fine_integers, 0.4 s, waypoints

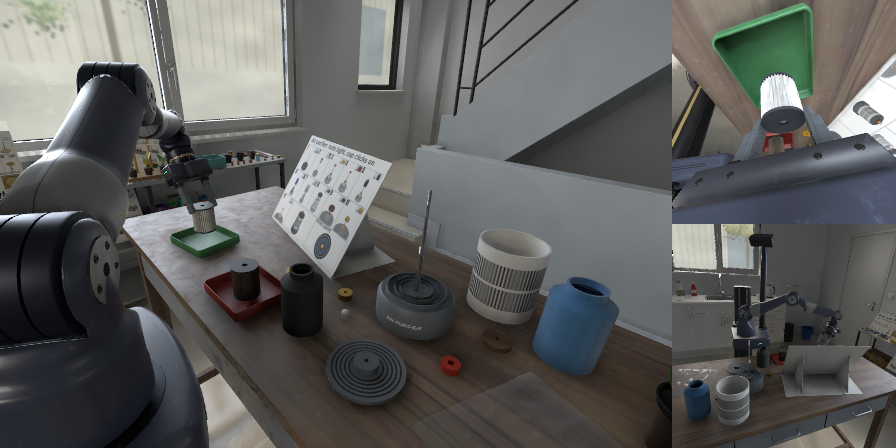R 371 499 114, 12 -46 -88, 97 25 0, 55. Base. Camera 104 -372 438, 59 70 -40, 77 -64 3
37078,49885,11429,16636,21485,-4234,5469,0,0,0

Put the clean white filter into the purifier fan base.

38775,35807,19365,17597,20877,-4385,4809,14,2,-1
